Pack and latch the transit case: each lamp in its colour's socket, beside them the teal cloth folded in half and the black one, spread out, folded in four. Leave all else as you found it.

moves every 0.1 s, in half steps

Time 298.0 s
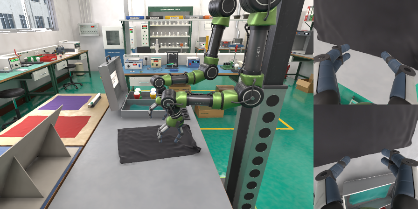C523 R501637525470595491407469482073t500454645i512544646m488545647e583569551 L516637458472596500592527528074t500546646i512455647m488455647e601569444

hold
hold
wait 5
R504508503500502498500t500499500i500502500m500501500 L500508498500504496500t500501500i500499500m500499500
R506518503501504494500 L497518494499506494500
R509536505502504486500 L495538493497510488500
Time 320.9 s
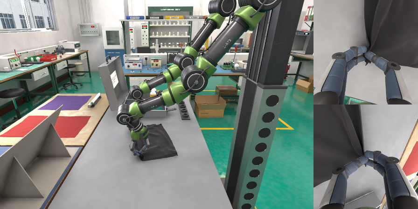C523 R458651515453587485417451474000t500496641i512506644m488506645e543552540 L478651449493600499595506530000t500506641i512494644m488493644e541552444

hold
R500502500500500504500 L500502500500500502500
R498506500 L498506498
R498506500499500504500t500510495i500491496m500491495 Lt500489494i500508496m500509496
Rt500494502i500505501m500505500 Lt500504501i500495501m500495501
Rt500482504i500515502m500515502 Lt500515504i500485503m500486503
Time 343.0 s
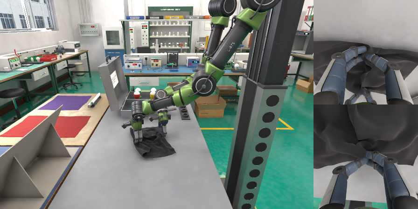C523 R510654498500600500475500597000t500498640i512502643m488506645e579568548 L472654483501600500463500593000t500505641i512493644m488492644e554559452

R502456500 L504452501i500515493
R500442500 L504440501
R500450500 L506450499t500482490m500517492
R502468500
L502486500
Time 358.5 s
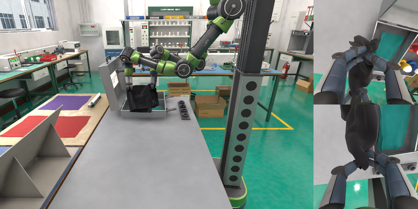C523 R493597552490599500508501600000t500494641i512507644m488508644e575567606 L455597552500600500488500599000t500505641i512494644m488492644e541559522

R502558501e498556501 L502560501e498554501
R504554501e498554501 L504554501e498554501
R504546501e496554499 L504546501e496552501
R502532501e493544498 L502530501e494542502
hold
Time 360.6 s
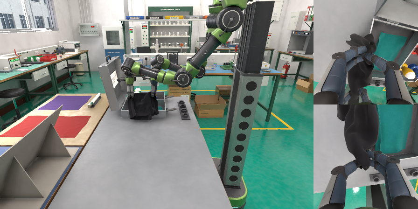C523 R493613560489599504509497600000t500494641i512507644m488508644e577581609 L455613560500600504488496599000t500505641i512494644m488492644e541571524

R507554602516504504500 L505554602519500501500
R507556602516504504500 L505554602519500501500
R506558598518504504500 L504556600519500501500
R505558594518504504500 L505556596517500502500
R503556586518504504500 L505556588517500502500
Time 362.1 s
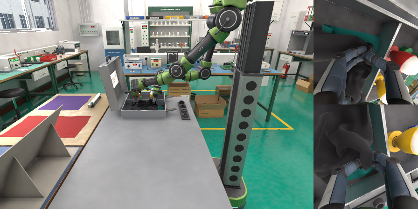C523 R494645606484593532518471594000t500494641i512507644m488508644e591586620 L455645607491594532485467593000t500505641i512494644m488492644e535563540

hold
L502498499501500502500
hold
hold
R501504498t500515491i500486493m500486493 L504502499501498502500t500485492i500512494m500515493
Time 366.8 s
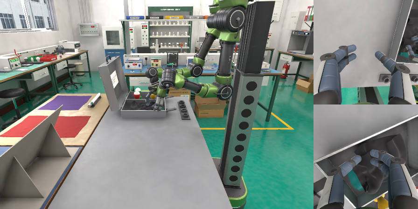C523 R488637571470595491407473526021t500481645i512518646m488518646e571579610 L500615515473596513495485599044t500531646i512470647m488470647e595588514

R492552492 L502500499
R498528499502494493500
hold
hold
hold
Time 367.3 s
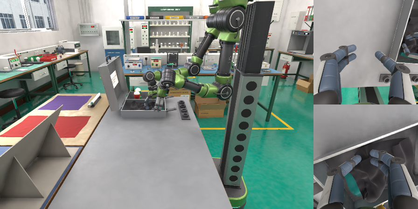C523 R488643570474596491405477522021t500481646i512518646m488518647e566576608 L500615514474596513495485599044t500531646i512470647m488470647e595588514

hold
hold
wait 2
R502500501
hold
hold
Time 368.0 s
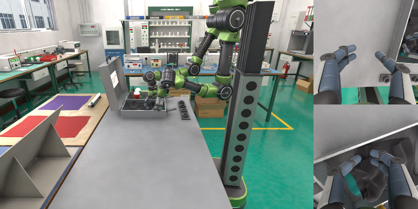C523 R487643571474596491405477522021t500481646i512518646m488518647e566576608 L500615514474596513495485599044t500531646i512470647m488470647e595588514

R501498502
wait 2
R501514504500502500500
R500530506
R498540509
R498540507
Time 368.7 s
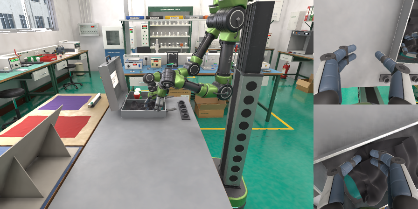C523 R487647571475596491405477523021t500481646i512518646m488518647e566576608 L500615514474596513495485599044t500531646i512470647m488470647e595588514

R499534504
R501528502
R502518501
hold
hold
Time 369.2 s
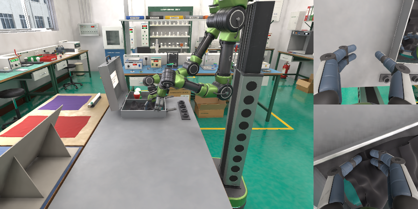C523 R487651572475596491405477523019t500482645i512518646m488518647e564575608 L500615514474596513495485599044t500531646i512470647m488470647e595588514

hold
Rt500497501
Rm500500499
hold
R505504503t500496502
R511502503
R520500505
R526502505t500495502m500500501
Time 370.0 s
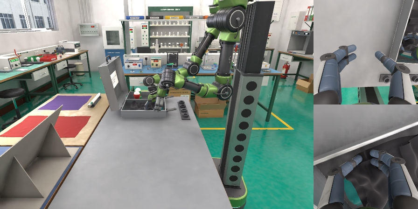C523 R487651572474596491405477523019t500483645i512518646m488518646e565576608 L500615514474596513495485599044t500531646i512470647m488470647e595588514

R528502505
R528502505
R528502505t500495501m500499500
R526502505t500495501
R522494504
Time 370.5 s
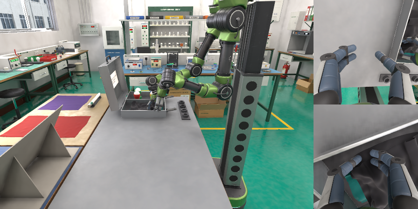C523 R492651572474596491405477523020t500481645i512518646m488518647e570579609 L500615514474596513495485599044t500531646i512470647m488470647e595588514

R516480506
R508458512
R496434522t500501500
R489420528t500503499
R488432526
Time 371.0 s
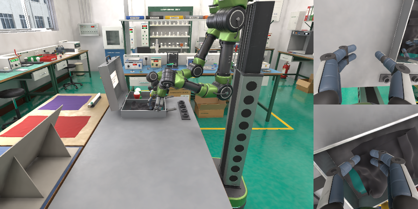C523 R493643575474596491405477523023t500478646i512518646m488518647e573580611 L500615514474596513495485599044t500531646i512470647m488470647e595588514

R492456517
Rt500501500
Rt500501500
R501498502501500502500
hold
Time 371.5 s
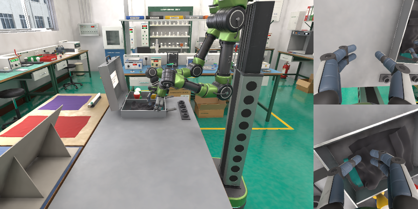C523 R492637577474596491405477523020t500481646i512518646m488518647e572580612 L500615514474596513495485599044t500531646i512470647m488470647e595588514

hold
R505464511498490530500t500499500i500501500m500502500 L523504515498500501500
R506426523497478557500t500497500i500503500m500503500 L545510527495502504500
R505394534506456575500 L564514538493502504500
R499378542520440575500t500497500i500503500m500503500 L572512543493502506500
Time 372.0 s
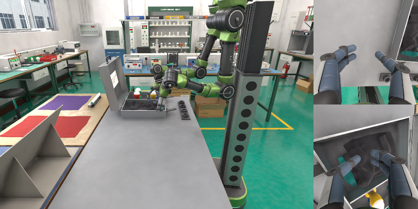C523 R491629580454588487411456514024t500479646i512520646m488520647e583584615 L505616517473596511495487599044t500531646i512470647m488470647e602588516

R491388542538432562500 L574514544493502506500
R479404539550436547500 L568516544493502506500
R474420534556442537500 L552518546493502506500
R472426533558446530500t500499500i500501500 L533518547493502506500
R472428533558450524500 L528518548495502505500
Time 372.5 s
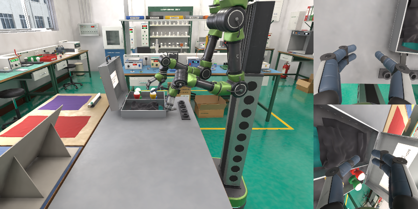C523 R487609587432572485437433461028t500477646i512522646m488522647e590586616 L517619527469595506497492600044t500531646i512470647m488470647e619585517

R472426535558454515500 L536516548495502505500
R472426535559458511500 L570516545495502505500
R470426535560460507500t500499500i500501500m500501500 L602516541493502506500
R460408542565460503500 L616516537493502506500
R448386552569460496500t500499500i500501500m500502500 L607516537493502506500
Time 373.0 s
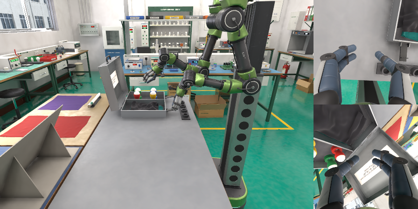C523 R480594595430571493461453421030t500476646i512523646m488523647e584584613 L531623535466594503498497600044t500531646i512470647m488470647e636578511

R436368561566462490500i500501500 L592516539493502506500
R429362565558466484500t500498500i500502500m500502500 L577516539495502505500
R419366561544462488500 L553512529497502505500
R411374553537456492500t500499500
R410394541542446487500 L513502509
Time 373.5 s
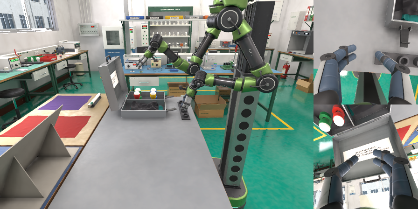C523 R465568606436577502484490402034t500474646i512525647m488525647e564575609 L545626542463593500499500600044t500531646i512470647m488470647e646570494

R412416528552438480500
R414434513564434470500
R414446503570432467500
R407454494574432466500
R404460489574430466500
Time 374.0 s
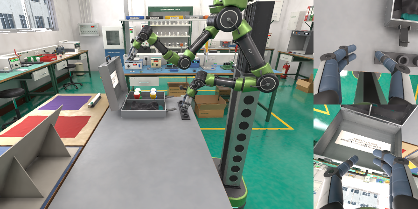C523 R447554610450586511530529409034t500474646i512525647m488525647e547562606 L545626542462593500500500600044t500531646i512470647m488470647e646569493

R401464486574430466500
R398466484574430466500
R398468482574430466500
R397470480573430464500
R399470480571430464500
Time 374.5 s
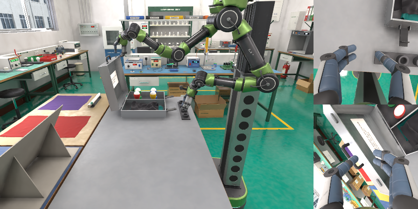C523 R426547608462586535575550457034t500474646i512525647m488525647e534547602 L545626542463593500500500600044t500531646i512470647m488470647e646569493

R402472481570432467500
R428478486551448476500
hold
hold
hold
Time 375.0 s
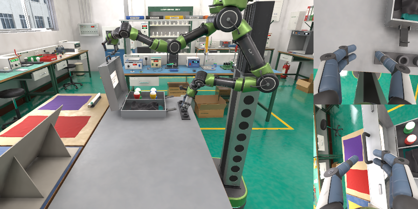C523 R412543605463578551590544499034t500474646i512525647m488525647e528535600 L545626542463593500500500600044t500531646i512470647m488470647e646569493

hold
hold
hold
hold
R504500501
hold
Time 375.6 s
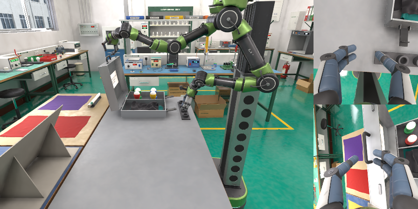C523 R412543605462578550590544500034t500474646i512525647m488525647e528536600 L545626542463593500500500600044t500531646i512470647m488470647e646569493

hold
hold
R492520515
R480538526500498500500
R475552536
R475550536
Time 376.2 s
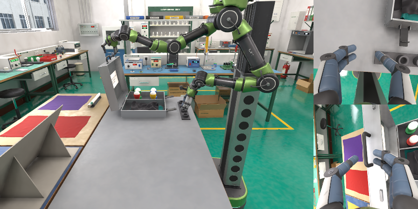C523 R410548608462578550590544500034t500474646i512525647m488525647e528536602 L545626542463593500500500600044t500531646i512470647m488470647e646569493

R479544531
R485536527
R490524517
hold
R501506504498500501500m500502500
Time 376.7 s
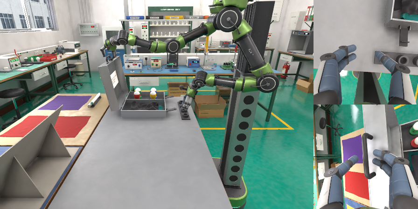C523 R406555613462578550590544501033t500474646i512525647m488523646e526534604 L545626542463593500500500600044t500531646i512470647m488470647e646569493

Rt500505500i500496500m500497501
Rt500506500i500495500m500496501
Rt500506500
Rt500506500i500495500m500496500
Rt500506500i500495500m500496500
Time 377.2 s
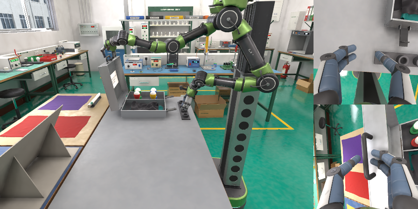C523 R406555613462578549590544500021t500480646i512520647m488517646e526535604 L545626542463593500500500600044t500531646i512470647m488470647e646569493

Rt500506500i500495500m500496500
Rt500506500i500495500m500496500
Rt500506500i500495500m500496500
Rt500506500i500495500m500495500
Rt500506500i500495500
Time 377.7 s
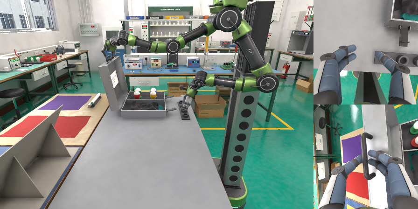C523 R406555613462578549590544500007t500489646i512513647m488511646e527535604 L545626542463593500500500600044t500531646i512470647m488470647e646569493

Rt500501499i500495500m500495500
Ri500499500m500495500
Rt500499499m500495500
Rt500506498i500497498m500499499
Rt500510497i500494498m500498498
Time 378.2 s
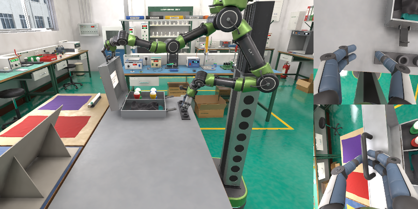C523 R406556613462578549590544500002t500489646i512512647m488505646e527535604 L545626542463593500500500600044t500531646i512470647m488470647e646569493

Rt500514495i500491497m500496497
Ri500491497
Rt500511495i500490496
Rt500509496i500489496m500497499
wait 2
R527488501500500506500
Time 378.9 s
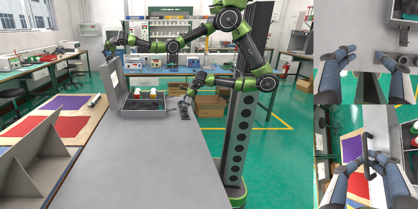C523 R406556613462578549590544500000t500494645i512510647m488503644e527535604 L545626542463593500500500600044t500531646i512470647m488470647e646569493

R554482502502500514500
R594478501500500523500
R627476501502500531500 L504498501
R650480503501500533500
R663488504501500533500
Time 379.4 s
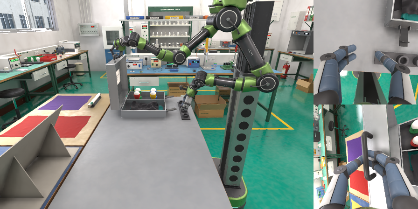C523 R423553613450572549582557500000t500494645i512509647m488503644e542557605 L545626542463593500500500600044t500531646i512470647m488470647e647569493

R666496502500500529500i500491496m500497499
R666508502501502527500i500491496
R665520503501502518500
R663530504501502512500
R659540505t500507497
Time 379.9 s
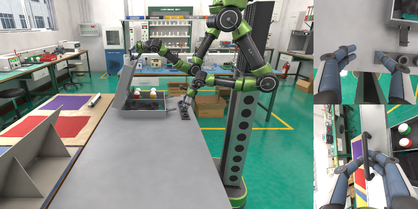C523 R455555613439562549571570500000t500495644i512509647m488503645e571579610 L545626542463593500500500600044t500531646i512470647m488470647e646569493

R656550503i500490495
R652562502m500496498
R646572504
R642582503501502502500t500508496i500491496
R635590503
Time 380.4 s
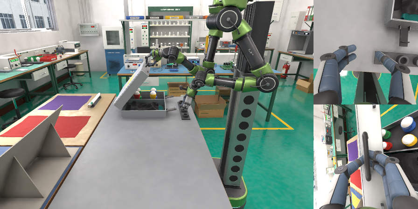C523 R484569613438562549570571500000t500496644i512509647m488503645e600588619 L545626542463593500500500600044t500531646i512470647m488470647e646569493

R629600502501502504500
R621608502502500506500
R613616503502500508500i500490495
R606624502501500510500
R596632501501502512500
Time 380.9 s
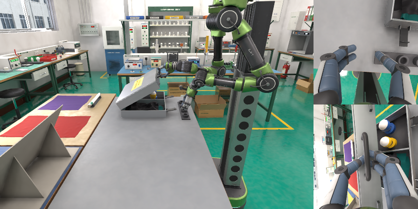C523 R507591613435559549567574500000t500496644i512510647m488504645e625586634 L545626542463593500500500600044t500531646i512470647m488470647e646569493

R587638501500502516500
R575634500501502518500
R563626502500500516500
R548610501502500514500
R538596502501502510500
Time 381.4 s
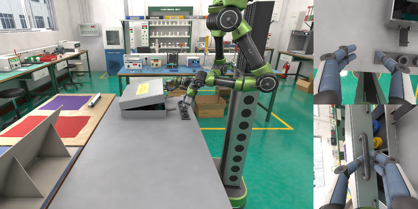C523 R519617613429551548558581500000t500495644i512510647m488503644e631583643 L545626542463593500500500600044t500531646i512470647m488470647e646569493

R529578500500502508500
R525564501500502508500
R521552501
R517544502501502504500
R515530500
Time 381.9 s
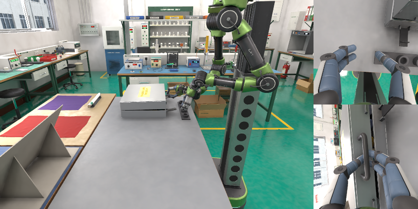C523 R522630613426546548553585500000t500494645i512510647m488503644e628584643 L545626542463593500500500600044t500531646i512470647m488470647e646569493

hold
hold
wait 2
Rt500506497i500494497m500498499
Rt500501500i500499500m500499500
Rt500499500i500501500m500501500
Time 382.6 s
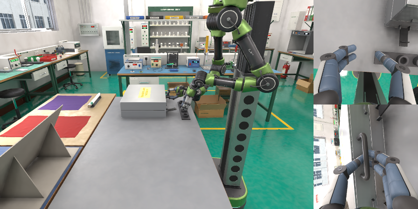C523 R523632613426546549553585500000t500493645i512511648m488502644e628584642 L545626542463593500500500600044t500531646i512470647m488470647e646569493

R509502502t500498500i500502500m500503500
Rt500498499i500503499m500504500
Rt500495499i500506499m500508500
Rt500488498i500510499m500517501
Rt500487499i500507500
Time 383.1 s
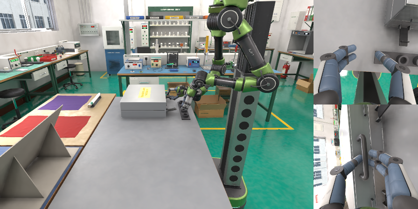C523 R524632613426546549553585500012t500485646i512517647m488511645e628584643 L545626542462593500500500600044t500531646i512470647m488470647e646570493

R500502500500500500500t500490499m500510502
Rt500497500i500501500
R509494495t500501501
R536480480t500502501
R556470477494506500500t500501501i500501500m500501500
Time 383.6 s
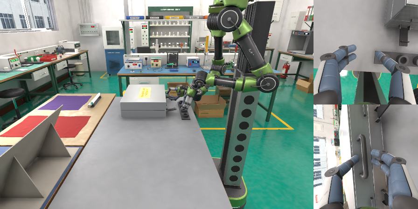C523 R526632613426546549553585500027t500477646i512521647m488521647e628584644 L545626542462593500500500600044t500531646i512470647m488470647e646570493

R554474494475518499500
R541486522458530497500t500498500i500503500m500503500
R524500549443540495500m500502500
R513508563438544494500t500497500i500503500m500503500 L498506515
R508512568439544496500 L489518551
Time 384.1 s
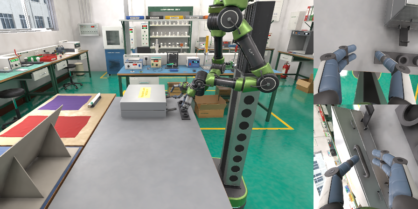C523 R534630617436561547552579467031t500475646i512524647m488523647e630582648 L545626543462593500500500600044t500531646i512470647m488470647e646570492

R508514566441542495500t500498500i500502500m500503500 L481530590
R506514569441542495500m500502500 L473538623
R505516573439544496500t500498500i500503500m500502500 L471542645
R506516575437546496500m500502500 L471544653
R506516577435546497500t500498500m500502500 L473544652
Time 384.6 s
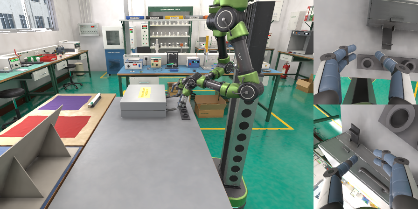C523 R535633631452581533537553424037t500473646i512527647m488526647e641581642 L540634565462593499499501600044t500531646i512470647m488470647e621580486

R509516578434546495500t500498500i500502500m500502500 L481532615
R509516580434546495500t500497500m500502500 L491518567
R509516578435546497500i500502500m500502500
R508514575439546496500
R507508556454534498500
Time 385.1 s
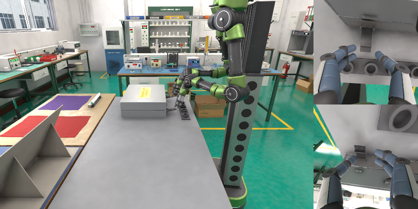C523 R537638646461592507509511401043t500469646i512529647m488529647e646581622 L538638580462593500499500600044t500531646i512470647m488470647e609585493

hold
hold
R501500504
hold
hold
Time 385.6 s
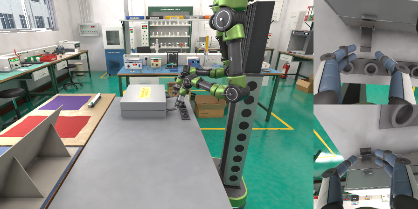C523 R537638650462593499501499400043t500469646i512529647m488529647e643582617 L538638580462593500500500600044t500531646i512470647m488470647e609584493

hold
hold
R499500498 L499500498
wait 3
R489520499500502500500 L489520499
R479542498 L477542500
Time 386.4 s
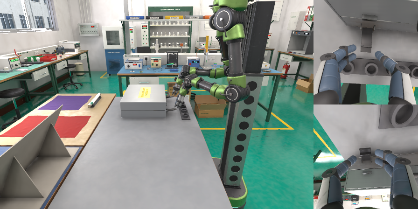C523 R537639650462593499501500400043t500469646i512529647m488529647e643582617 L537638580462593500500500600044t500531646i512470647m488470647e609584493

R474556497 L473558499
R477558498 L475560499
R487554499 L485556500
R494548500 L492548500
R500532500 L500534500
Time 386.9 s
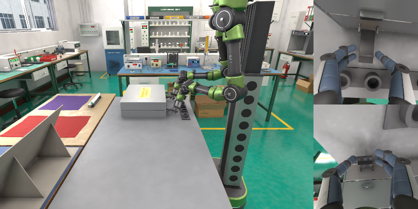C523 R533650649462593499500499400043t500469646i512529647m488529647e638584618 L533650580463593500500500600044t500531646i512470647m488470647e608585496

R502518499 L501518498
R502506499
Rt500505500i500495500m500495500 Lt500495500i500505500m500505500
Rt500513500i500487500m500487500 Lt500488500i500513500m500513500
Rt500513500 Lt500488500
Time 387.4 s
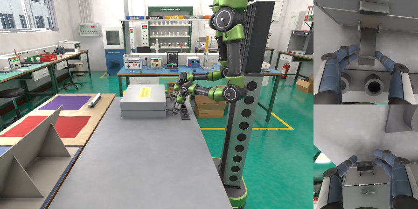C523 R533652649462593500500500400035t500474646i512525647m488525647e637584619 L533652579463593500500500600036t500527646i512474647m488474647e608586497

Rt500504499i500498499m500498499 Lt500491500
Rt500510497i500492498m500493498 Lt500492497i500507498m500507498
Rt500504500i500496500m500496500 Lt500497500i500504500m500504500
Rt500509497i500492498m500493498 Lt500493497i500506498m500506498
Rt500515493i500488495m500488495 Lt500486494i500511496m500511496
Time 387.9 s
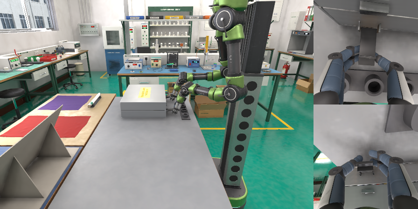C523 R533652650462593500500500400013t500485645i512515646m488515646e637584618 L533652579463593500500500600013t500516645i512485646m488485646e608586497

R502496499t500519489i500485493m500485493 L502496499t500481491i500515494m500515494
R506480498t500513494i500491497m500491497 L506480498t500486494i500510496m500510496
R512460497t500503500i500499501m500499501 L512462497t500496499i500503499m500501500
R510444497t500485508i500510505m500509505 L510446497t500514507i500490504m500490504
R504440499t500482508i500509504 L504440499t500517508m500490504
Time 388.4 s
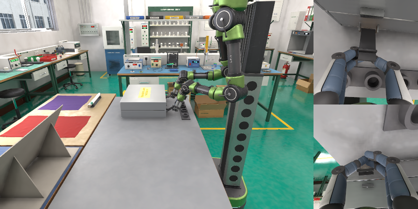C523 R534648650462593499500500400000t500495641i512507644m488507643e639583618 L534648580462593500500500600000t500506641i512494643m488493643e609585495

R487442499t500482507 L488440501t500516506
R475448499t500495502m500504502 L473446501t500504502i500495502
R461456500t500502499 L461456500t500498499
R456466499t500505498 L456466499
R465478501 L466480499t500497499
